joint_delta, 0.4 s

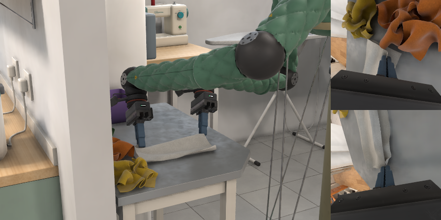R joints -8 6 -27 116 25 -77 24, 513 66 30, 22 55 -80, 14 -83 -53, 2. L joints 55 23 -89 86 42 -105 74, 729 104 29, 5 55 -84, 15 -83 -53, 2. Torso joints 891. Base. Camera 1019 1442 560, -25 -92 -30, -96 27 -2

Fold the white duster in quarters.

R495509513502526507491499 L500478497481497487501498 B500500500
